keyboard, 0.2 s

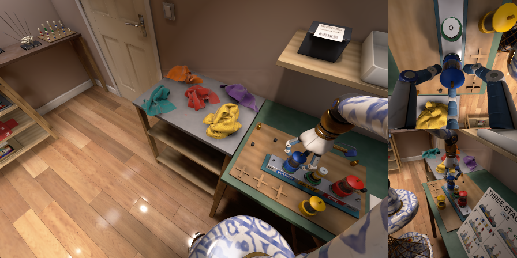R 391 543 302, -1 100 0, -90 -1 -44, 50, tips 0 -32 147, 29 17 146, -29 17 146. Base. Camera 682, 0 78 63, 100 0 0

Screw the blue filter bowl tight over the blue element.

> x8 thumb 0 4 -1 index -5 -3 -1 middle 4 -3 -1
